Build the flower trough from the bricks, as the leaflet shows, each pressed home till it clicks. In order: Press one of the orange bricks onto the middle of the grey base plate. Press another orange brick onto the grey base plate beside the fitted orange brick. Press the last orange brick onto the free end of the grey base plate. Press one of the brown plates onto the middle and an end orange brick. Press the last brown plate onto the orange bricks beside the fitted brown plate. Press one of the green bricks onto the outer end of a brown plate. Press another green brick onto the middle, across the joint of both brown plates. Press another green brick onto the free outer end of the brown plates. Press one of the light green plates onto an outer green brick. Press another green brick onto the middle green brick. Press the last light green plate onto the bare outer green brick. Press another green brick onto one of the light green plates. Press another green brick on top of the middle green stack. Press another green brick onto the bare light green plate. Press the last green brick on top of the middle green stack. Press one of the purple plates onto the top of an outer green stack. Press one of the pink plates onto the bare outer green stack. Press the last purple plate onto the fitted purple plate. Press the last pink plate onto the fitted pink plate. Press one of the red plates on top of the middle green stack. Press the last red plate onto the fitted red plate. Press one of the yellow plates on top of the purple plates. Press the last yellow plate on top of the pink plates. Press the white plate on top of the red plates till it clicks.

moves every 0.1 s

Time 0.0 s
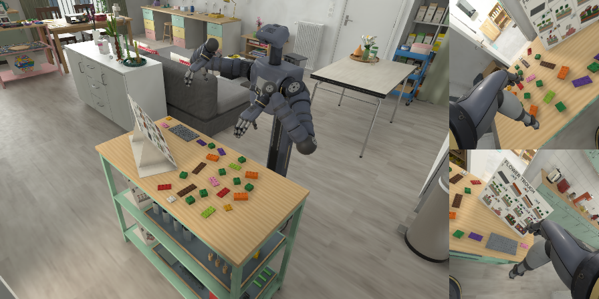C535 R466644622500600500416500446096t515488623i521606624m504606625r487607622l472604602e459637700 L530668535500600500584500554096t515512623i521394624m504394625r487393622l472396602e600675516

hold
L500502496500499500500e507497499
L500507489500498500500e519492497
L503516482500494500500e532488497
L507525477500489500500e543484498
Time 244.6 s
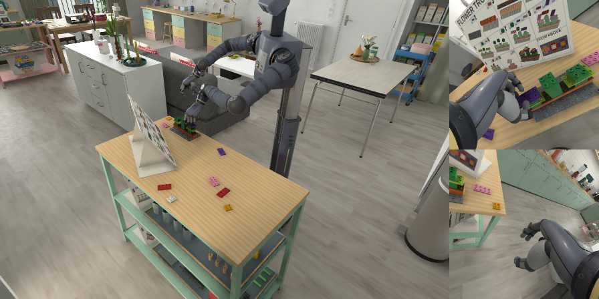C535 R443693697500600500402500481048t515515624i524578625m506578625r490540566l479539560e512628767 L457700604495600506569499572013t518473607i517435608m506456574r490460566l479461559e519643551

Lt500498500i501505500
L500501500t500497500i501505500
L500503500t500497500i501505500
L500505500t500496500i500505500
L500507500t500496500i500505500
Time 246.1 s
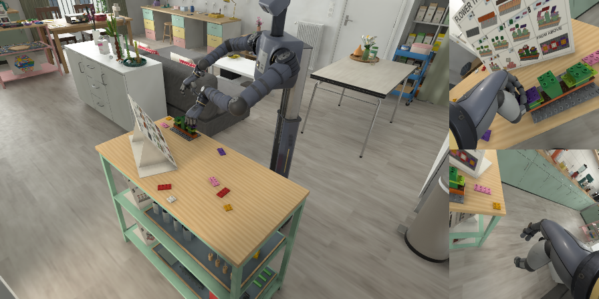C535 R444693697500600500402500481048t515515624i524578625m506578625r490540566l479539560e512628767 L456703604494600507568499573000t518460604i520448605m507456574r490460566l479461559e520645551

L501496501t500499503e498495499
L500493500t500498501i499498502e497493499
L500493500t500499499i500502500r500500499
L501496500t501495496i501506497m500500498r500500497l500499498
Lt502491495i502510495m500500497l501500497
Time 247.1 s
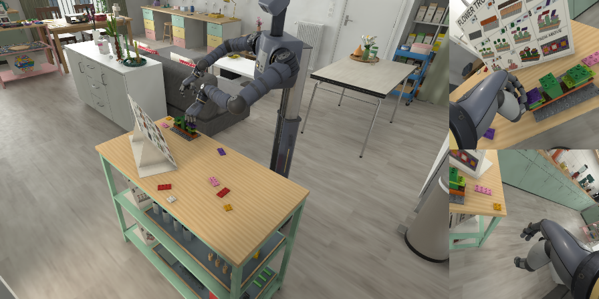C535 R442694694500600500402500480048t515515624i524578625m506578625r490540566l479539560e511629766 L457699604496600505569499573000t518458605i519447606m507456570r490460561l479461555e519642551

R487509474500493500500 L501487495498504498500t498521501i497479500r500500504l500501503
R481512466500489500500 L500483489498507499500t498521501i497480501r500499503
R476513460500487500500 L495488484498509499500t499513501m499500503r500500502l500500502
R474513457500486501500 L491496481497509499500t500505500
R472513455500485501500 L491501484497508499500m500500502r500500501l500500501
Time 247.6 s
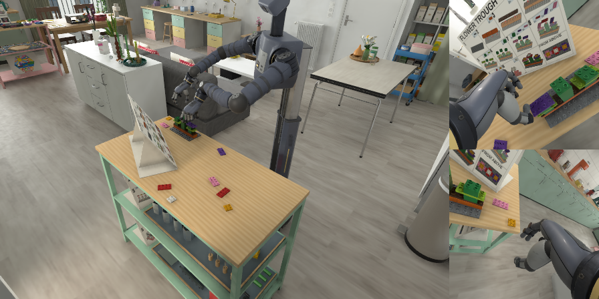C535 R433700677501600500408501461048t515515624i524578625m506578625r490540566l479539560e499637752 L455694597499600502577500564024t516480607i516426607m506456573r490460565l479461559e520637545

R472513456500486500500 L494503489498505499500
R471512457500487501500 L497503495499502499500
R472512457499487501500e475504456
R473512456499487501500
R474512456500488501500
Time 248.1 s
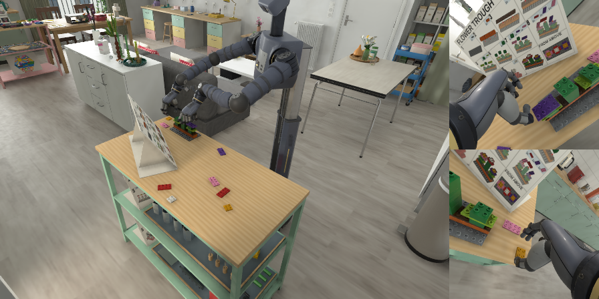C535 R418707653501600500421501439048t515515624i524578625m506578625r490540566l479539560e486641728 L454694595500600500580500560025t516481607i516425607m506456574r490460566l479461559e521637544

R478513459500490501500
R482511465500492501500
R488508475500494501500
R493505485
R496503494
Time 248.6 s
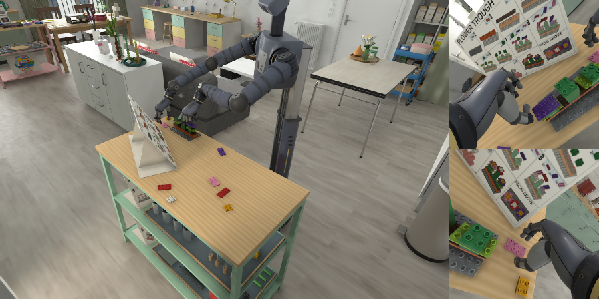C535 R409712636500600500430500429048t515515624i524578625m506578625r490540566l479539560e482643707 L454695594500600500580500560025t516481607i516425607m506456574r490460566l479461559e521637544

R499501498
hold
hold
hold
Rt500497501i499505501m500496499
Rt500489502i497514502m499480488
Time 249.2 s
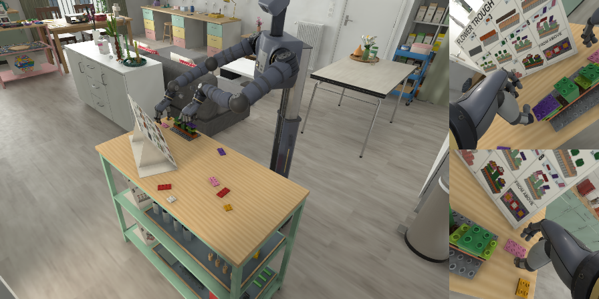C535 R409713635500600500429500429049t515514624i524579626m506577625r490540566l479539560e482643706 L454695594500600500580500560025t516481607i516425607m506456574r490460566l479461559e521637544

Rt501480500i495520500m499468469
Rt500478498i494521497m500474459
Rt500484497i494513496m501487468
Rt500492498i496506498m501499484
Rm500499492
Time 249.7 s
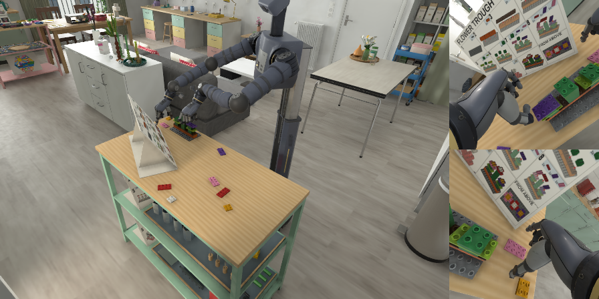C535 R409713635500600500429500429072t515488623i515606624m506545578r490540566l479539560e482643706 L454695594500600500580500560025t516481607i516425607m506456574r490460566l479461559e521637544

hold
Rt500502501m500499497
Rt500514502i500491502
R500501500t500516500i500489502
R500503501t500513498i500488501
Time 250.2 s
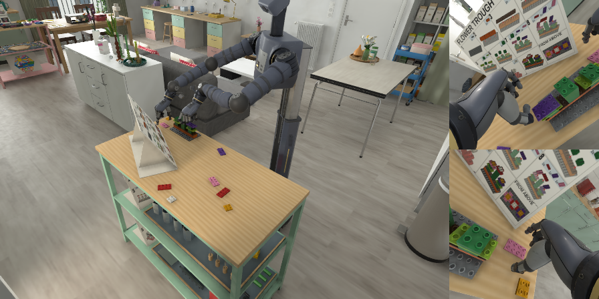C535 R409713635500600500429500429052t515502624i515596626m506544574r490540566l479539560e482643706 L454695594500600500580500560025t516481607i516425607m506456574r490460566l479461559e521637544

R500504500t500508493i500489494
R500506500t501510487i500490490
R500507500t501510485i501488483
R500510500t501509489i501490488
R500512500t499504498i500497499r500500499l500500499
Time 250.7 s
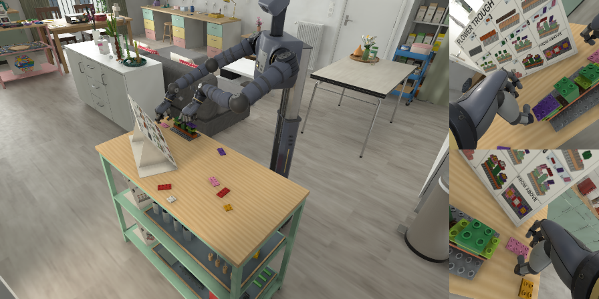C535 R409716636500600500429500429029t516516608i516577609m506544574r490540566l479539560e482645704 L454695594500600500580500560025t516481607i516425607m506456574r490460566l479461559e521637544

R501514500t500511497i501491499m500500497r500500497l500501498
R500513500t500503498i500500499m500500499r499500500l500501500
R500511500t501509496i501493495m500500499r500500499l501500499
R500508500t500496500i500503498m500500502r500500502l501500501
R500505501i500502499
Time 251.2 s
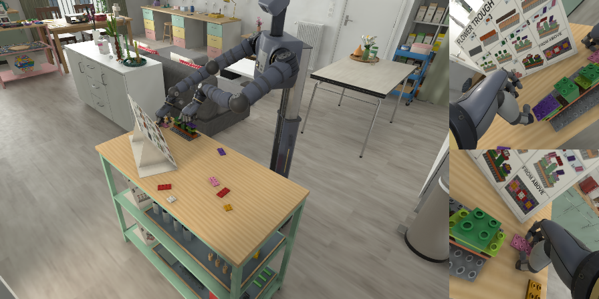C535 R409723636500600500429500429017t516525605i517571607m506543573r490540565l479539559e484647700 L454695594500600500580500560025t516481607i516425607m506456574r490460566l479461559e521637544

R500502500r500500501l500500501
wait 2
Ri500499500
Rt501504500i501495500
hold
Ri501495500
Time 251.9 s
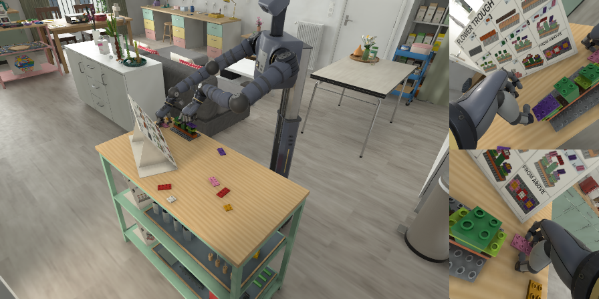C535 R409723636500600500429500429020t517522606i517571607m506544574r490540566l479539560e484647700 L454695594500600500580500560025t516481607i516425607m506456574r490460566l479461559e521637544

Ri500495500
Rt500502500i500495500
Rt500503500i500498500
R500500500500500499500t500501499i500498499m500500499
Rt500505498i501494497m500500497r500500497l500500498
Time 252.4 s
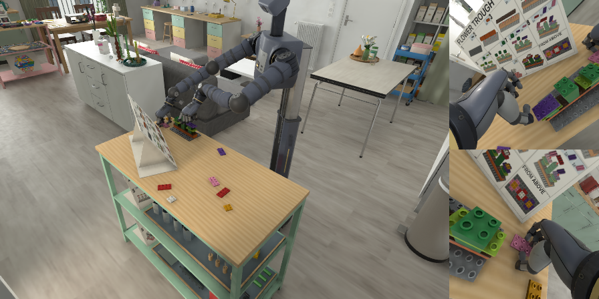C535 R409723636501600500429501429016t517524606i517567607m506544574r490540566l479539559e484647699 L454694594500600500580500560025t516481607i516425607m506456574r490460566l479461559e521637544

Rt501509497i502490496
Rm500500497r500500497l501500497
Rt501511496i502488495m500500497r500500497
R501499500m500500497r500500497l501501498 L504502498
R501495500m500500497r500500497l501500498 L511504493500501500500
